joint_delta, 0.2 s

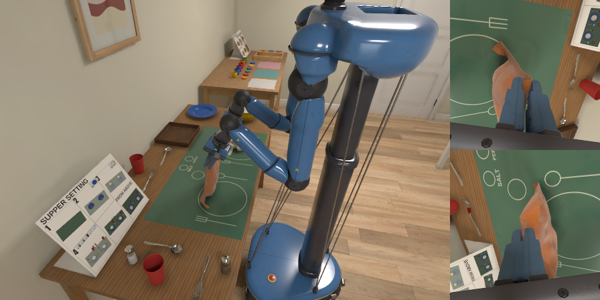R joints -32 -2 132 -12 -109 -67, 416 -55 1045, 40 2 -92, -92 -6 -40, 2. L joints -7 -9 139 -2 -107 -87, 415 182 1048, 40 -1 -92, 91 -5 40, 10. Torso joints 776. Base. Camera 124 1017 1719, 21 -80 -56, -97 -25 -1

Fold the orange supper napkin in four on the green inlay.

R502511530480491498498 L488515527486492524496 B500500500
